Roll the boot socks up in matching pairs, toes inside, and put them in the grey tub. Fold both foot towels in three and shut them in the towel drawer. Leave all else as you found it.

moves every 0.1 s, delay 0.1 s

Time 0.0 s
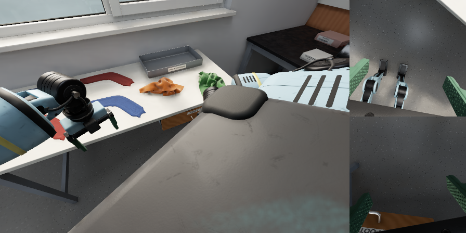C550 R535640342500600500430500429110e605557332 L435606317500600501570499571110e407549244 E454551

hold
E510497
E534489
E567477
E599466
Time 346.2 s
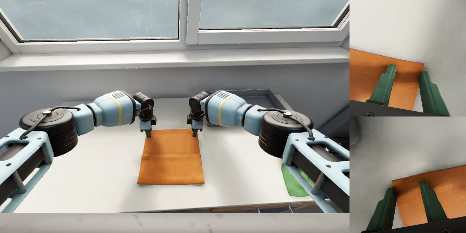C548 R527652362499600500499500400036e567571302 L467652361500600500501500600035e425569303 E500548

L500503500500500500497
L500503500500500500496
hold
hold
hold
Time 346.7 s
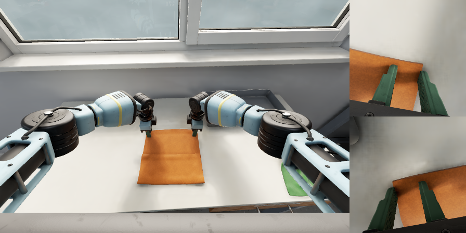C548 R527652362499600500499500400033e567571302 L467652361500600500501500600032e425569303 E500548

R500504498500500499496 L500503499500500500497
R500504497500500499490 L500503498500500500492
R501504497500500500500 L500503497
R501503497500500500496 L499503497500500500495
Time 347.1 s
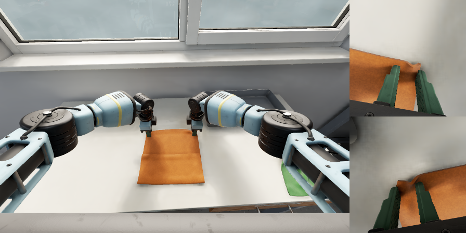C548 R527652361500600500499500400023e567571302 L467652360500600500501500600024e424569303 E500548

R501503497 L499503497
R501503497500500500495 L499503497500500500495
R501503496 L499503496
R501503496499500500495 L499503497499500500495
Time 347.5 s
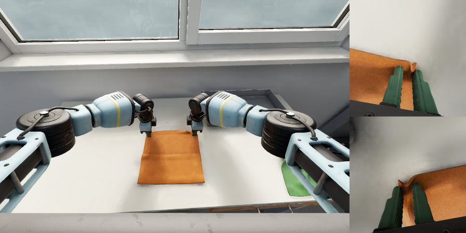C548 R527652360499600500499500400015e569571302 L467652359500600501501499600015e423569303 E500548

R501503497 L499503496
R501503497500500500497 L499503496500500501497
R501502496 L499502496500500501500
R501502496 L499502497
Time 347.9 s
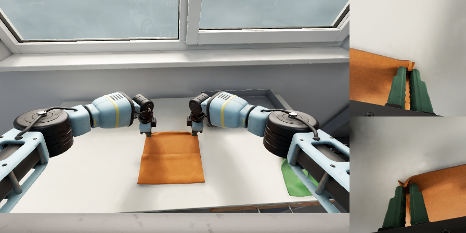C548 R527652359499600500499500400008e570571301 L467652358500600501501499600008e422569302 E500548

hold
hold
R501503499499500499497 L499503498500500500497
hold
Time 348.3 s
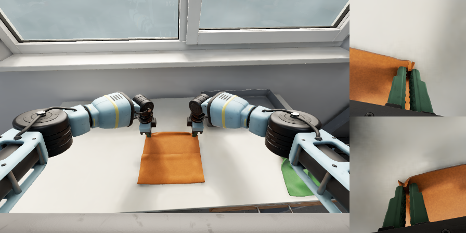C548 R527652358499600500499500400005e571570301 L467652358500600501501499600004e421569302 E500548

hold
R501502499500500500500
hold
R501503499500500500490 L499503499499500501490
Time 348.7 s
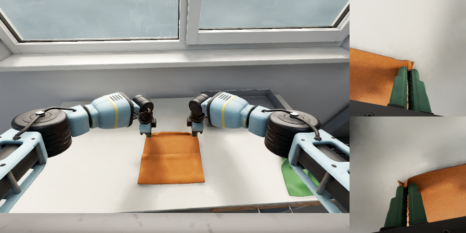C548 R527652358499600500499500400005e571570301 L467652358500600501501499600004e421569302 E500548

hold
hold
hold
hold
R501495498500500499500e506493502 L499489496501500500500
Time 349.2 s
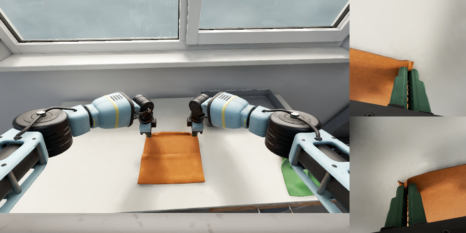C548 R527652358499600500499500400004e571571301 L467652358500600501501499600004e421569302 E500548

R501487496501500499500e512488502 L499477492503500500500
R501482495503500500500e516487501 L499472489505500500500
R501481494503500500500e516487500 L499474486506500500500
R502481489504500500500 L499478483506500500500
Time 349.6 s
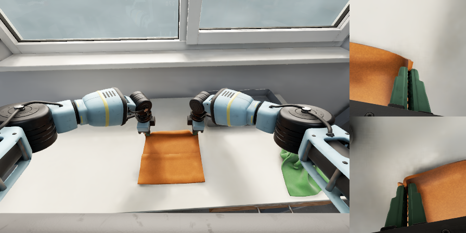C548 R527646357499600503499503400004e576567302 L467643354500600506501494600004e414564302 E500548

R501478485505500500500 L500480483506500500500
R500475483506500500500 L500481481506500500500
R500477481507500500500 L500484478506500500500
R500481477507500500500 L500487476507500500500
